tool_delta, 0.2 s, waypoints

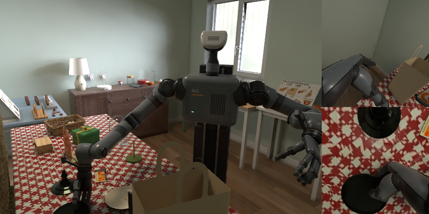R -355 675 881, -3 51 -86, 2 86 51, 18, tips 17 30 124, 25 65 125, 6 64 125, -14 65 121. L 428 406 729, -78 63 -6, -9 -1 100, 96, tips 17 13 122, 29 -106 123, 6 -107 125, -18 -107 121. Base. Camera 715, 0 27 96, 100 -1 0

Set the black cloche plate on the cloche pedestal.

R500499497510500500491t500505500i500495500m500494500r500494500 L500500500t500500500m500500500 B500500500
